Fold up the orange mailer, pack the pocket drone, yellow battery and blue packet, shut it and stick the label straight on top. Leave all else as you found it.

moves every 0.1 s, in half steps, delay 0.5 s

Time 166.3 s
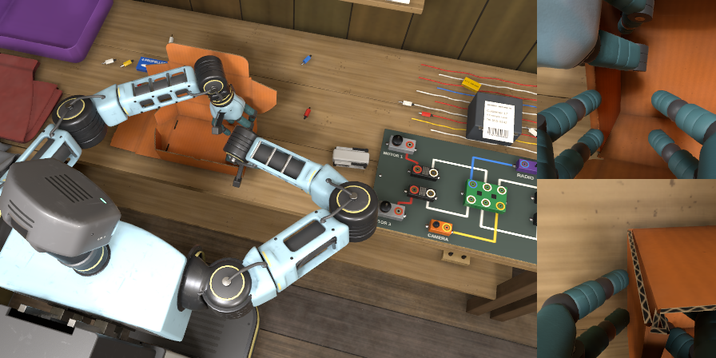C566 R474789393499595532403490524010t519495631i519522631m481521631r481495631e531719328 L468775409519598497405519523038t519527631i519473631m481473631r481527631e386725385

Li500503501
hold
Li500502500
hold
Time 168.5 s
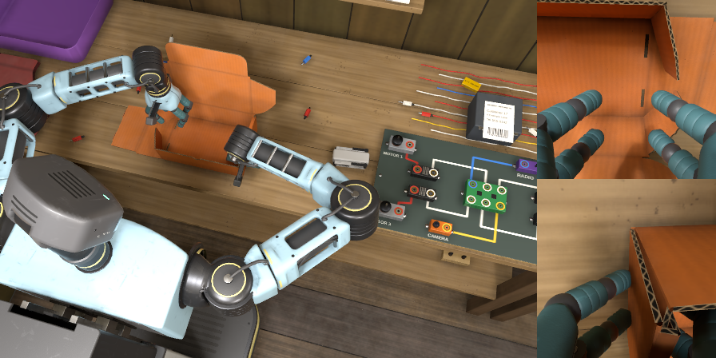C566 R474789394498595532403490524006t519497630i519519630m481519630r481498630e531719328 L423768415502600504403501524038t519527631i519473631m481473631r481527631e351721391

hold
hold
hold
R499498497
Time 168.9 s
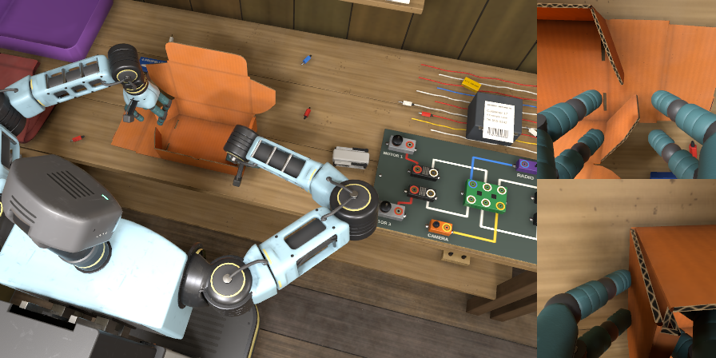C566 R474789394499595532403490524006t519497630i519519630m481519630r481498630e531719328 L411770417501600503403500524038t519527631i519473631m481473631r481527631e339722388

R498498495e499494502
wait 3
Rt500503499i500494498r500506497
hold
L500502500
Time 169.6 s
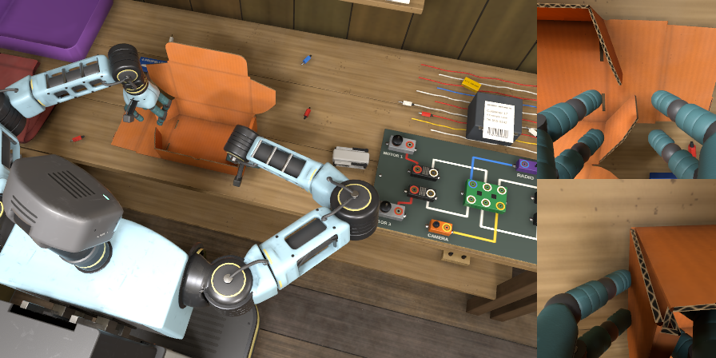C566 R474789393499595532403490524006t519497630i519519630m481519630r481498630e531718328 L411770417501600503403500524038t519527631i519473631m481473631r481527631e339722388

L503524503500504500500
L504552506500506500500
L505574504
L504582501
L503576499
L501564498
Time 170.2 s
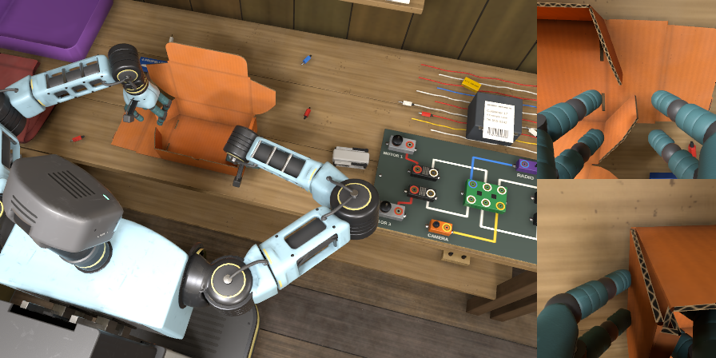C566 R474789393499595532403490524006t519497631i519519630m481519630r481498630e531718328 L411770417501600503403500524038t519527631i519473631m481473631r481527631e339722388

L499542497
hold
hold
hold
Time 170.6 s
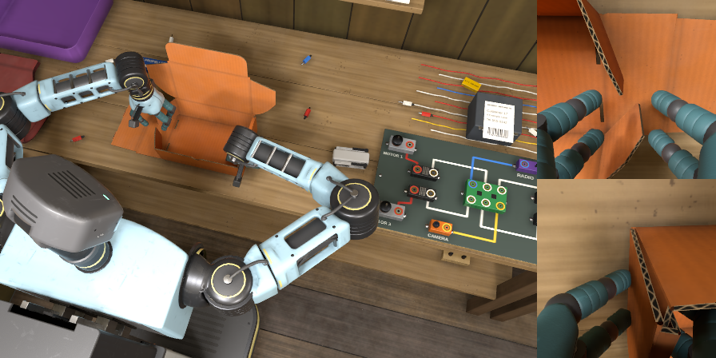C566 R474789393499595532403490524006t519497631i519519630m481519630r481498630e531718328 L412780419501600503404500527038t519527631i519473631m481473631r481527631e340726388

hold
L501500498
hold
Lt500495500i500505500m500506500r500494500
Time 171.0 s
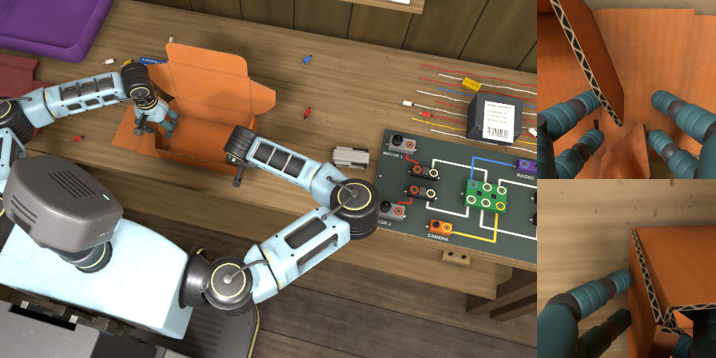C566 R474789393499595532403490524006t519497631i519519630m481519630r481498630e531718328 L412789418501600503404500527038t519527631i519473631m481473631r481527631e341730387

L506498496
L510498495t500495500i500505500m500506500r500494500e509494504
L516498493t500495500i500505500m500506500r500494500
L517500489t500495500i500505500m500506500r500494500
L520500488t500495500i500505500m500506500r500494500
L518498488t500495500i500505500m500506500r500494500
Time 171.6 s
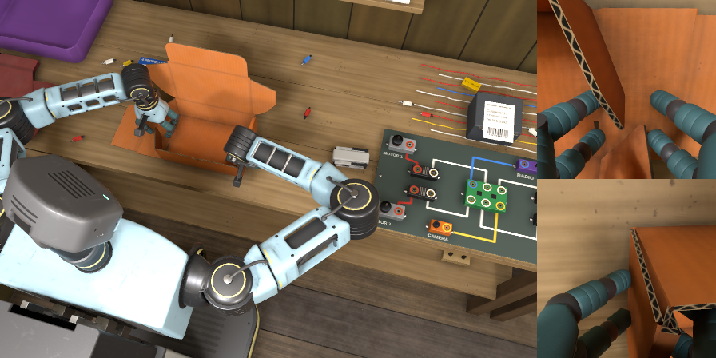C566 R474789393499595532403490524006t519497631i519519630m481519630r481498630e531718328 L412789418501600503404500527033t519525631i519475631m481475631r481524631e341730387

L517498489t500495500i500505500m500506500r500494500
L515498489t500495500i500505500m500506500r500499500
L512498492t500495500i500505500m500506500r500500499
L509498493t500495500i500505500m500506500
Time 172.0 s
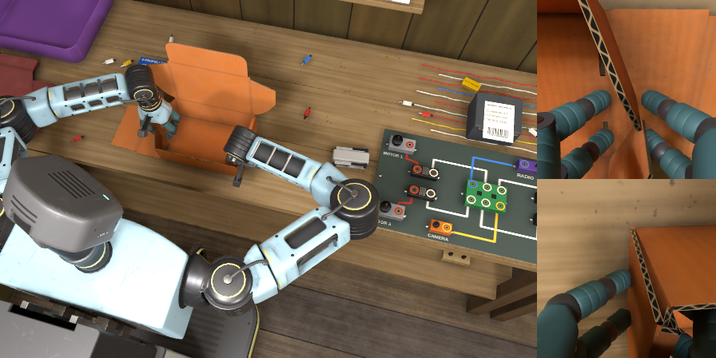C566 R474789393499595532403490524006t519497631i519519630m481519630r481498630e531718328 L415789417501600503404500527021t519518631i519481631m481482631r481518632e343729388

Lt500495500i500505500m500506500
Lt500494500i500505500
Li500505500
Lt500497498i500504498m500504498r500495498
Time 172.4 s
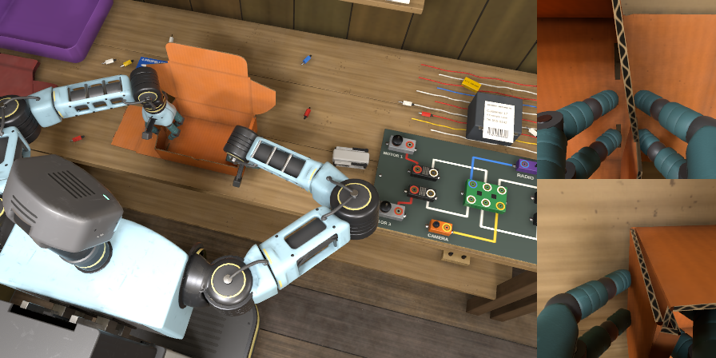C566 R474789393499595532403490524006t519497631i519519630m481519630r481498630e531718328 L417789416501600503404500527010t519513631i519487631m481489631r481515632e345729388

Lt500493496i500513494m500512494r500487495
Lt500487493i500520489m500518489r500479491
Lt500485492i500522487m500519488r500479490
Lm500518489
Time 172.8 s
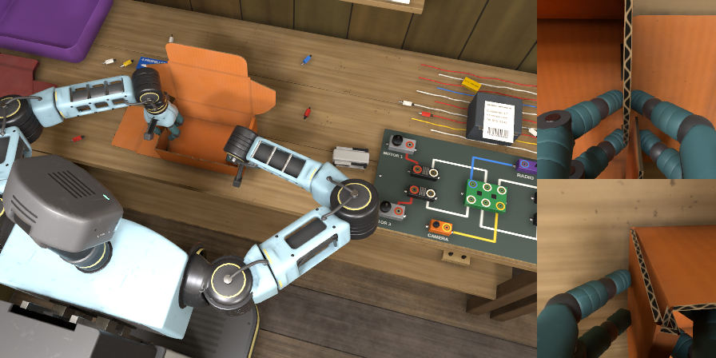C566 R474789393499595532403490524006t519497631i519519630m481519630r481498630e531718328 L418789415501600503404500527000t519507632i519491632m481496631r481516631e346729389

Lt500486493i500521488r500481491
hold
hold
hold
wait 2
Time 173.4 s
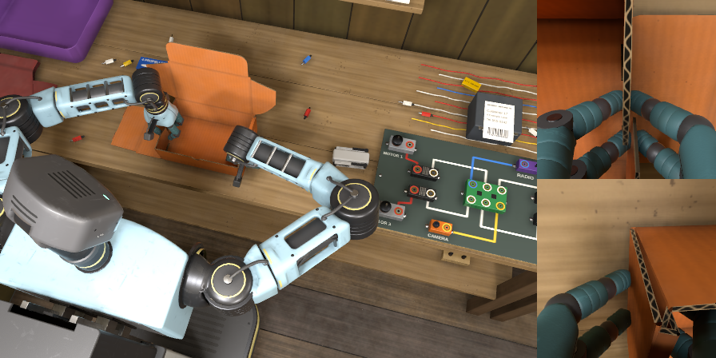C566 R474789393499595532403490524006t519497631i519519630m481519630r481498630e531718328 L418789415501600503404500527000t519506631i519493631m481499630r481512630e346729389

hold
L501504498
Rt500503499r500507496 L501510496
L501516496
L500520496
L500524496
L499526497
hold
L497518497
hold
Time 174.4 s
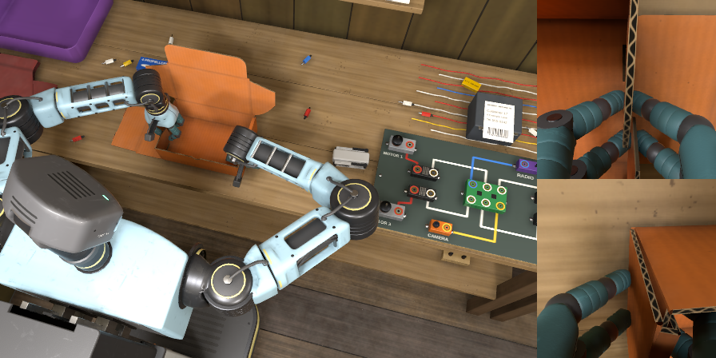C566 R474789393499595532403490524006t519497631i519519630m481519630r481498630e531718328 L419790415501600503404500527000t518506631i519493631m481499630r481512630e346730388

hold
Rt500506497i500489496m500487496r500512494 L497516497
Rt500511494i500482492m500480492r500518489 L499514497t501487493i500520489
R498502499i500481492r500519489 L499512497
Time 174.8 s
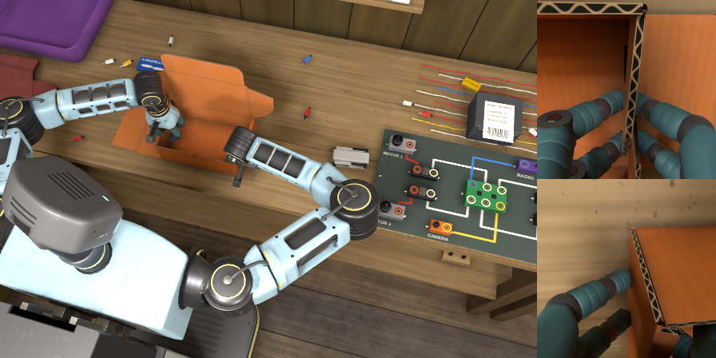C566 R474789393499595532403490524006t519497631i519519630m481519630r481498630e531718328 L419791415501600504404500527000t518506630i519493631m481499629r481512630e346730388

R498506499 L498510499
R498508499
R499512497
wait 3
R498510499t500506498i500487496m500486495r500513493
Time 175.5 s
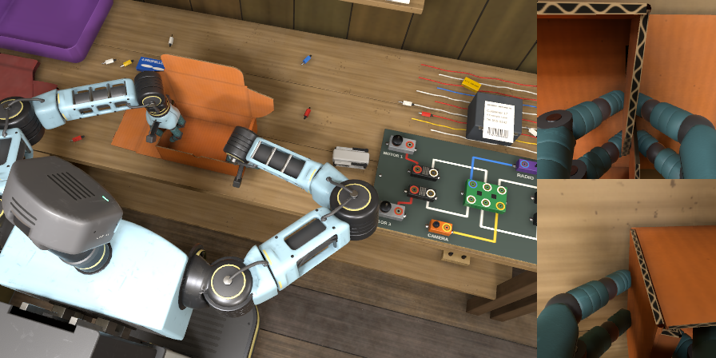C566 R474789393499595532403490524004t519498630i519518630m481518630r481498630e531718328 L419791415501600504404500527000t518506630i519493630m481499629r481512630e347731388

R498508499t500503498i500491497m500490496r500509495
Rt500502499i500494498m500493497r500507496
Rt500502500i500496499m500495499r500505498
Rt500501500i500498500m500496499r500504499
Ri500498500m500497500r500503500
Ri500499500m500498500r500502500
R498504499t500501500i500499500r500502499
Ri500499500m500499500r500501499 L498508499
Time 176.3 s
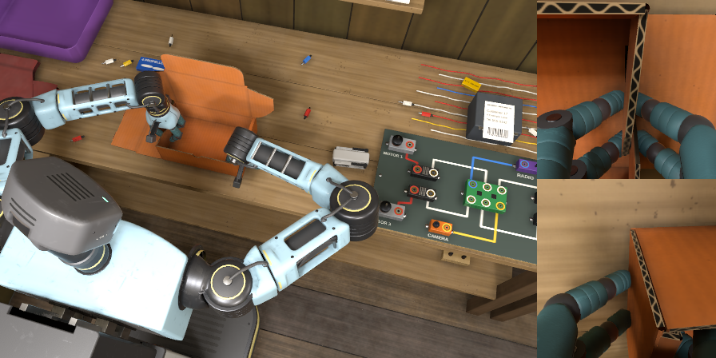C566 R474790393498595533403490524005t518497631i519519630m481519630r481498629e531718328 L419791415501600504404500527000t518506630i519493630m481499629r481512630e347731388

Ri500500499 L498506499
Ri500501500 L498502499
L498498499
Rt500500499r500501500 L498496499
hold
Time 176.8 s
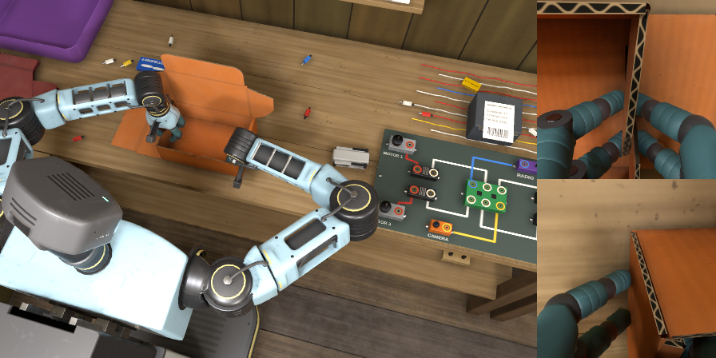C566 R474790393499595532403490524007t518497631i519520631m481520631r481497630e531718328 L419791415501600504404500527000t518506630i519493630m481499629r481512630e347731388

Rm500499500
Rt500501500
hold
L501502498
Rm500499500
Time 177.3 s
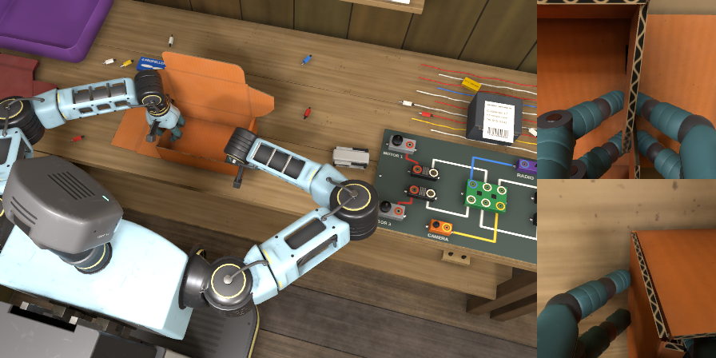C566 R474790393499595532403490524008t518496631i519521630m481520631r481496630e531718328 L419791415501600503404500527000t518506630i519493631m481499629r481512630e346730389

Rt500500499r500501500
Rt500499500i500501500m500501500r500499500
Rt500496500i500504500m500503500r500496500
Rt500494500i500506500m500506500r500494500
Rt500478500i500516500m500516500r500478500
Ri500512500m500511500
Rt500486500i500505500m500505500
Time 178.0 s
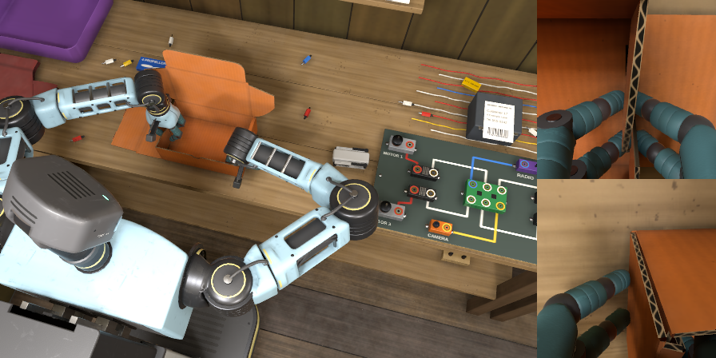C566 R474790393499595532403490524009t518496631i519521631m481521631r481496631e531718328 L419790415501600503404500527000t518506630i519493630m481499629r481512630e347730389

Rt500494500i500497500m500497500
Rt500496500i500493500m500494500
hold
R500498500 Lt500488494i500519490m500517490
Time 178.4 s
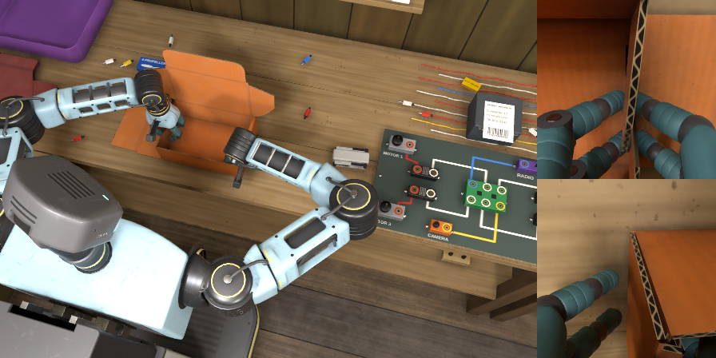C566 R474791393499595532403490524033t518482631i519531631m481530631r481483631e531718328 L419790415501600503404500527000t518506630i519493630m481499629r481512630e347730389

hold
hold
R500498500t500501500
Rt500502500
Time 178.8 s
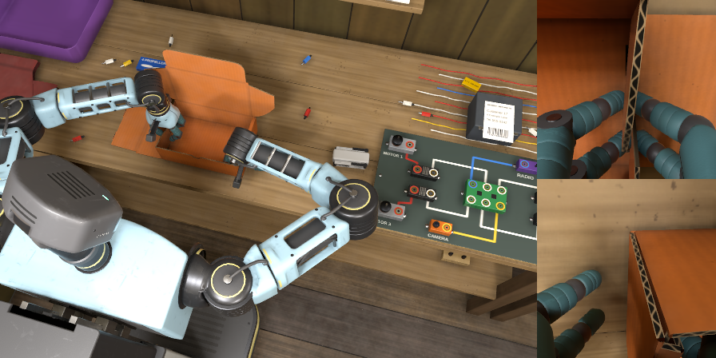C566 R474790393499595532403490524041t518472631i519529631m481529631r481473631e531718328 L419790415501600503404500527000t518506630i519493630m481499629r481512630e347730389

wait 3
R499468508485502499500
R499438519468502499500
R499412530456502498500
R501408530454502497500
R517418522462500498500
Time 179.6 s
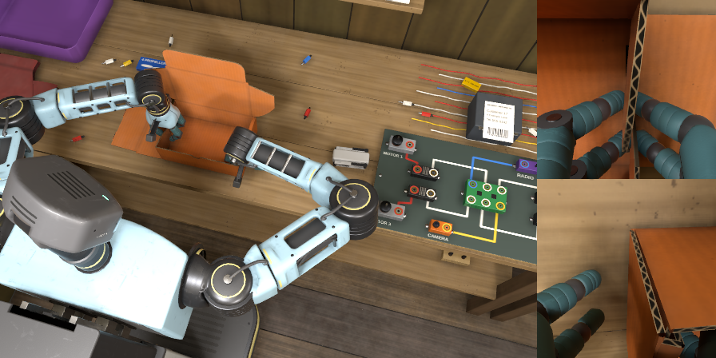C566 R474790393499595532403490524039t518473631i519528631m481527631r481473631e531718328 L419790415501600503404500527000t518506630i519493631m481499629r481512630e347730389

R533436508472500500500
R534460500
hold
hold
